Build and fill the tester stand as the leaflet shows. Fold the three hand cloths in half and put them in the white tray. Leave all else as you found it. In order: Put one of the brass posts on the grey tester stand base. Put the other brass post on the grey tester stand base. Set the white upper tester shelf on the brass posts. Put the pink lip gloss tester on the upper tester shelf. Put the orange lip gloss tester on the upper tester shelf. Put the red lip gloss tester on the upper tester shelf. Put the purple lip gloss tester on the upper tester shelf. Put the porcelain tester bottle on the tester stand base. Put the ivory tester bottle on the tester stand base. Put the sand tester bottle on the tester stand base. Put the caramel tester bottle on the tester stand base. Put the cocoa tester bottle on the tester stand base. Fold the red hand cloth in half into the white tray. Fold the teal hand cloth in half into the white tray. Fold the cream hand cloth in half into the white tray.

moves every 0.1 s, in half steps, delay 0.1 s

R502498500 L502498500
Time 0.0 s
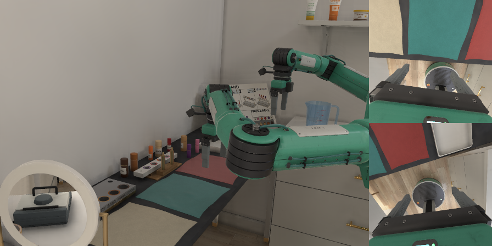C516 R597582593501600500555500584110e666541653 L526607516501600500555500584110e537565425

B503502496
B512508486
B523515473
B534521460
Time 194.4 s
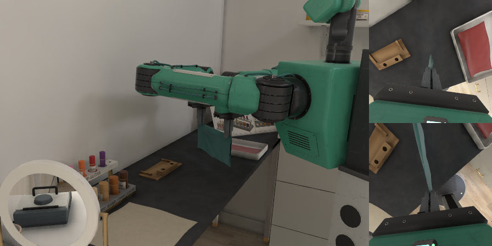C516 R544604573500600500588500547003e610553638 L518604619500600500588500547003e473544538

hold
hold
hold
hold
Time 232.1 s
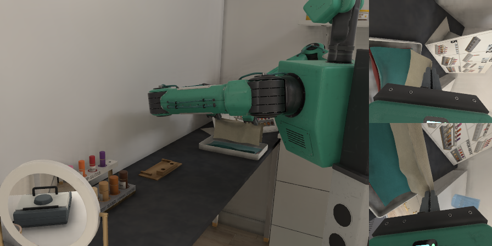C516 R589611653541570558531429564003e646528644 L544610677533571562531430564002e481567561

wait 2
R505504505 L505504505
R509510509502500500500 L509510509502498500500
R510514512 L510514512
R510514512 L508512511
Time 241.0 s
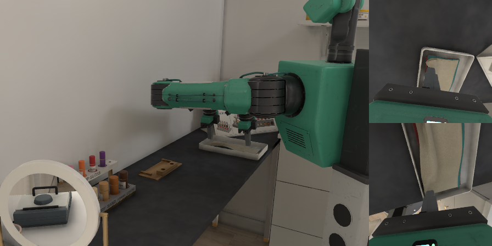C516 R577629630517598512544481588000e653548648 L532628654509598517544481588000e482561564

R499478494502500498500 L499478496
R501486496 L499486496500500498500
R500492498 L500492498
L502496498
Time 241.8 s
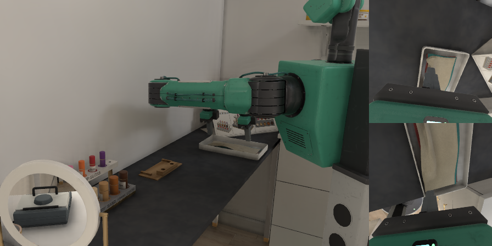C516 R577624629518597513544480587000e652545648 L532624653510598518544480587000e481560563

R520476487498500502540 L524504502
R527470482496500501540 L530506502502500502500
R531462478495500503540 L536506503
R536456475495500503540 L540506504
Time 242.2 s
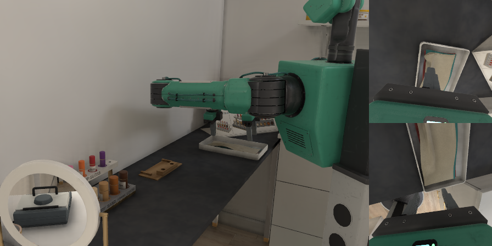C516 R582618626516598511544483588078e658542649 L538626654509598518544480587000e483561566

R536454475493500503532 L542506502e519500523
R534458475494500501500 L538508502
R529462478496500501500 L530514504
R525466479496500501500 L522524503
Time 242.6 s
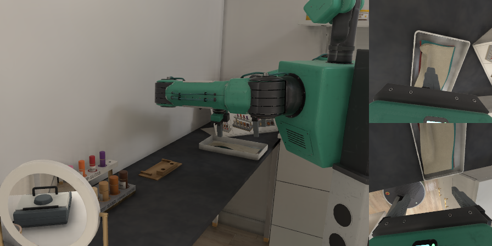C516 R589609621514599507545487589110e666538650 L545628655509598518544480587000e487562570

R523472481496498501500 L516526502
R520474485496500501500 L512524502
R518478486 L507522497
R514484490498500500500 L501520492
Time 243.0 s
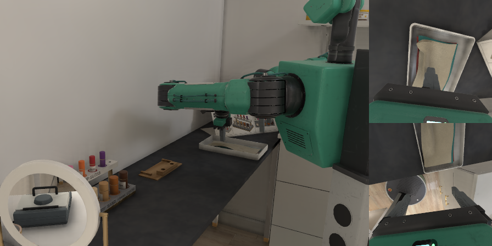C516 R593603617513599505544490589110e670536650 L548635655509598518544480587000e489565571

R509488491 L496516489
R507490493498500502500 L494512487498500500500
R505492495 L496510487
R505496497 L497506490498500502500
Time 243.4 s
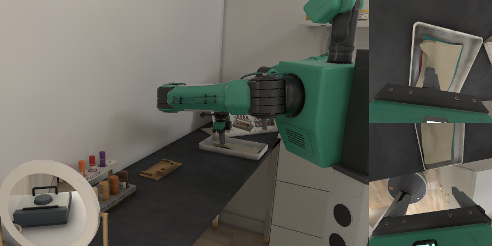C516 R594602616512599504544491589110e672535650 L547638653509598517544480588000e488567570

L497504490
R502498498 L497504490
R503496496 L496504489
L496504489
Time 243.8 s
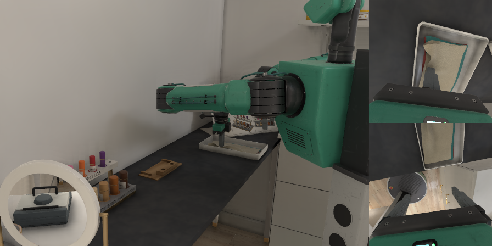C516 R595601616513599504544491589110e672535650 L546639651508598517544481588000e487567569

L497504490498500502500
R502498498 L497502492
L499500494
hold
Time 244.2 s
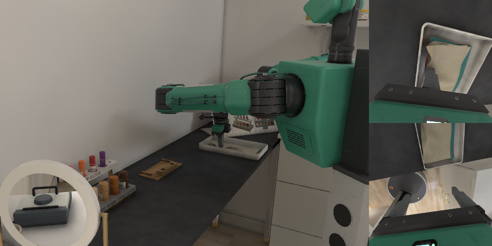C516 R595601616513599504544491589110e673535650 L545640650507598516544483588000e486567568

L500498498
hold
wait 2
L500490498
L500480498
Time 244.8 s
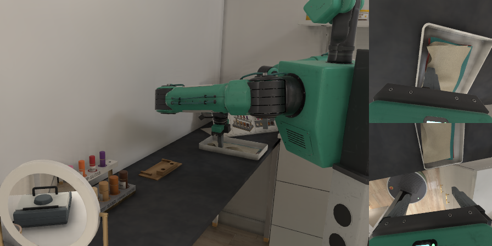C516 R595601616513599504544491589110e673535650 L545639650507598516544483588000e486567568

L500474498e498486500
L499470496e496480499
L495464493500498500500
L493458491
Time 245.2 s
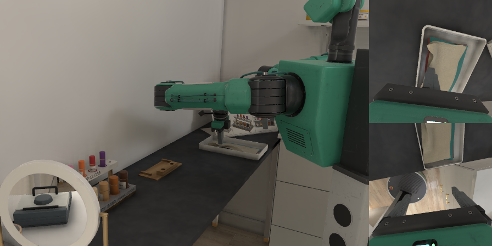C516 R595601616513599503544491589110e672535650 L544633649507598516544482588000e485563567

L492452489
L492450487
L491454491
L493464491
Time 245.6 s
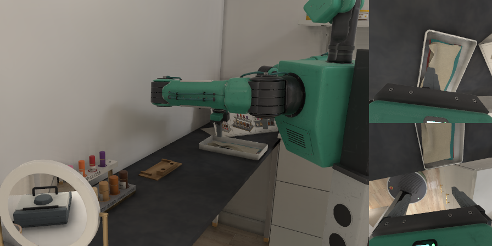C516 R595601616513599504544491589110e672535650 L542623647508598516544482588000e482559565

L497472493
L499480496
L499490496
hold
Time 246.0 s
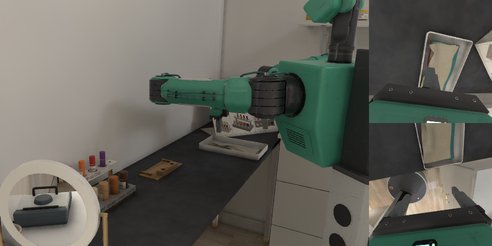C516 R595601616513599504544491589110e672535650 L542619646508598516544482588000e481557564

hold
L502498498
L502496498500500500540
L501492492500500500540
L498486484498502500540
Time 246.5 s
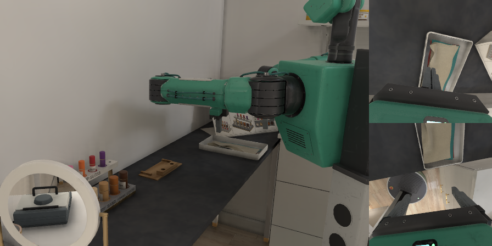C516 R595601616513599504544491589110e672535650 L542619646508598516544483588023e481557563

L496476471498502502540e490482488
Re502496500 L495468463498500502540
L495460451498500502538
L493456440496500501500
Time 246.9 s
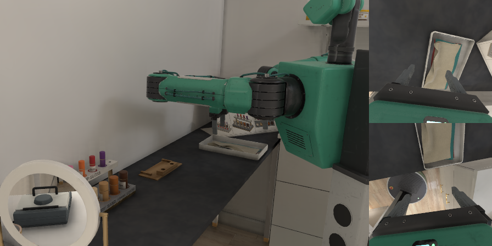C516 R595601616513599503544491589110e672534650 L540614640507599514544484588102e477552559

L488462428496500501500
L488464419495500503500
L486468415
L486472415496500501500
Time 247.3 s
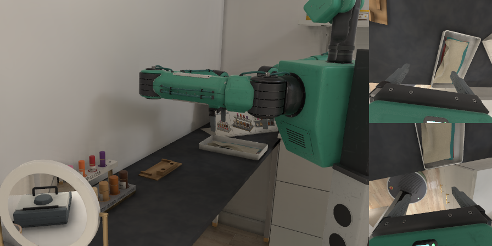C516 R595601616513599503544491589110e672534650 L538606624506599512544487589110e471549548

L487476421496500501500
L490478428496500501500
L491480436496500501500
L492482446
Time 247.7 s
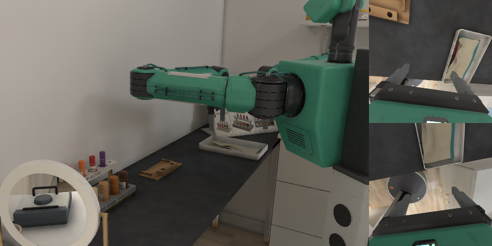C516 R595601616513599504544491589110e672534650 L535600606505599509545489589110e466547536

L494484457498500502500e492486471
L497488463
L498490473
L499492482498500500500
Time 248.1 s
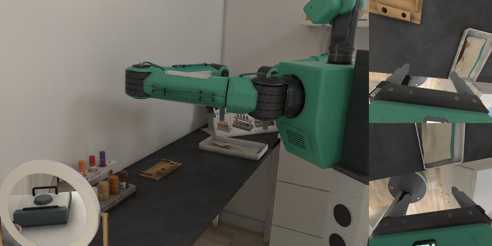C516 R595601616513599503544491589110e673534650 L534598599504600509545490589110e465545529

L499496490
hold
hold
hold
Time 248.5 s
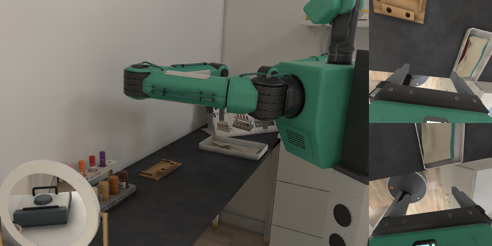C516 R595601616513599504544491589110e673534650 L533598597505600508545491589110e464545529

L505502507500500500460
L506506515500500500460
L508510527500500500460
L509514538500500500460
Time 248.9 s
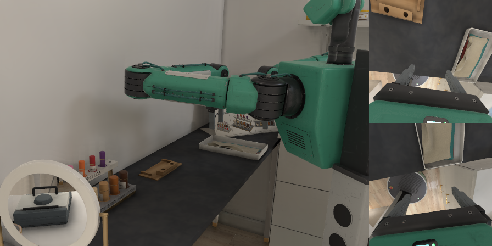C516 R595601616513599504544491589110e673534650 L534599601505600508545491589070e465546532

L511518550500500500460
L512524558502500500460
L514528569502500500460
L515530575502500500460
